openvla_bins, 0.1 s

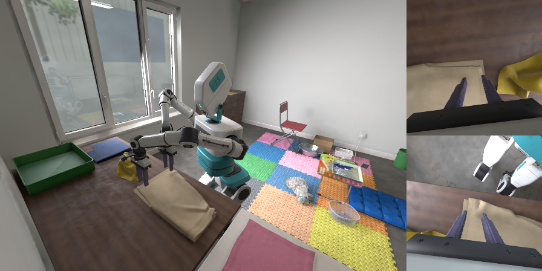R -232 212 1130, -3 91 41, 80 27 -54, 45. L -349 270 988, -3 91 41, -79 -28 55, 45. Base. Camera 1478, 3 -91 -41

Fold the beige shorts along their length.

128 128 128 128 128 128 89 128 128 128 128 128 128 89 128 128 128
